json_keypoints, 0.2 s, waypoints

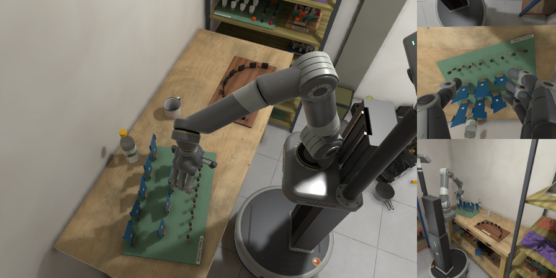R 515 157 253, 0 2 -100, 31 95 2, 96, tips 0 -67 176, 30 53 178, 0 53 178, -30 53 178. Base. Camera 361 697 1338, 9 -55 -83, -99 -15 0
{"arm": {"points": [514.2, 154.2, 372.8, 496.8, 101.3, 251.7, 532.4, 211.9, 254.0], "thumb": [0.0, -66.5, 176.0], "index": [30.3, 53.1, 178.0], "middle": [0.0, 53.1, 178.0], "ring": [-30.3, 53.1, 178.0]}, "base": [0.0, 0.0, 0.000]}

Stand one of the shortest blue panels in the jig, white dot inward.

{"arm": {"points": [520.6, 157.5, 369.6, 503.3, 116.2, 248.2, 541.1, 205.8, 251.2], "thumb": [0.0, -56.5, 176.0], "index": [30.3, 41.1, 178.0], "middle": [0.0, 41.1, 178.0], "ring": [-30.3, 41.1, 178.0]}, "base": [0.1, 0.0, 0.000]}
